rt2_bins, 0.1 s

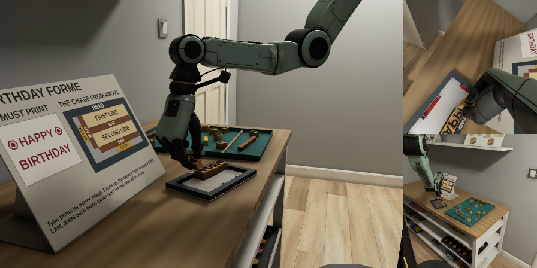R 407 482 68, -5 -44 -90, 9 89 -44, 6, tips 19 38 148, 21 72 150, 8 54 76, -13 51 67. Base. Camera -53 1205 349, 50 -83 -24, -86 -51 0

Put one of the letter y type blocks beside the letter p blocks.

0 128 128 124 128 128 128 255 128 128 128 128 128 128 128 128 128 128 128 128 128 128 128
